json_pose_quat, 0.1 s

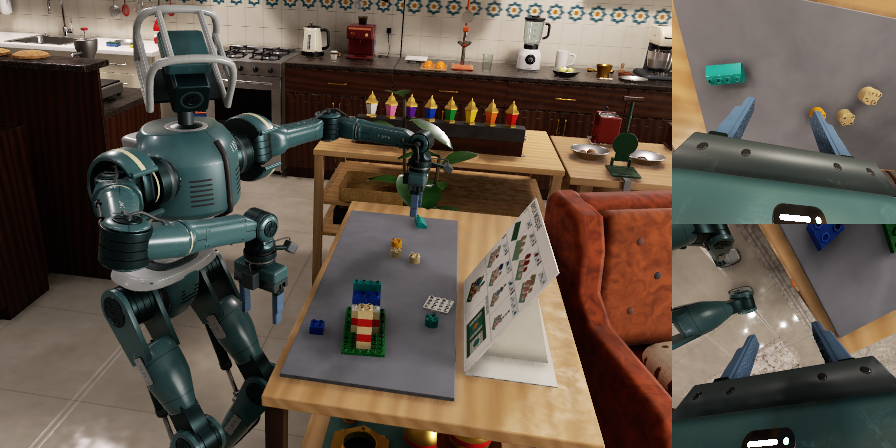R 354 -130 86, 1 0 -100, 100 0 1, 75. L 383 589 110, 0 -1 -100, 29 -96 1, 78. Base. Camera 1107 -1067 811, -48 79 -39, 85 53 3
{"right": {"position": [0.354, -0.130, 0.086], "rotation": [0.001, 0.709, 0.705, 0.003], "gripper": 0.075}, "left": {"position": [0.383, 0.589, 0.110], "rotation": [0.003, 0.989, 0.146, -0.001], "gripper": 0.078}, "base": [0.000, 0.000, 0.000]}

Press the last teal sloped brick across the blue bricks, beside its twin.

{"right": {"position": [0.354, -0.129, 0.086], "rotation": [0.001, 0.708, 0.706, 0.002]}, "left": {"position": [0.372, 0.642, 0.097], "rotation": [0.001, 0.977, 0.215, -0.004]}}
